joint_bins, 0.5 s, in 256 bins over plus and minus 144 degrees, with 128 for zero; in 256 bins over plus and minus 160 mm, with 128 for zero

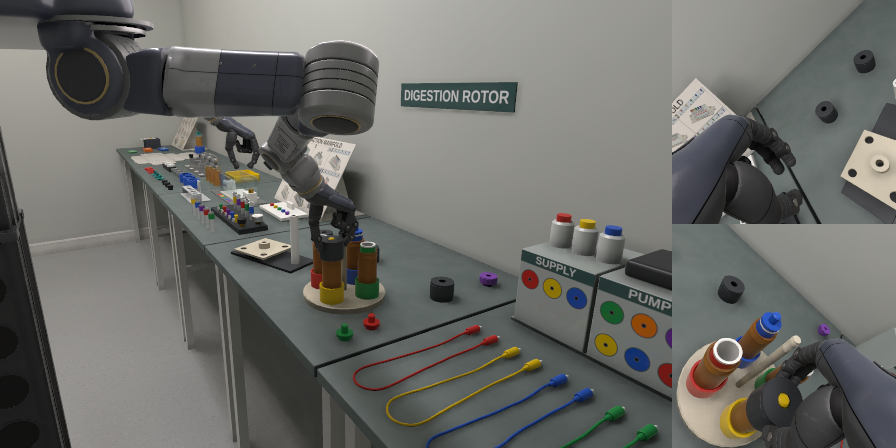R joints 34 85 -114 107 36 -62 89, 477 -86 929, 1 0 -100, 100 9 1, 44, tips 14 18 124, 23 77 125, 6 77 125, -10 43 56, -22 42 51. L joints 90 91 -95 106 84 -48 9, 452 379 1032, 0 0 -100, -99 15 0, 23, tips 15 -28 124, 24 -66 125, 6 -66 125, -10 -40 66, -22 -39 60. Torso joints 638. Base. Camera 27 -891 1245, 48 83 -29, 87 -50 -1

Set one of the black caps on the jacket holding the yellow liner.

112 120 139 115 136 93 161 79 129 135 126 128 125 127 128 125 127 128 128 128 128 128 128 128 128 128 128 128 128 128 61 128 128 128 128 128 128 128 128 128 128 128 128 128 128 128 126 128 128 128
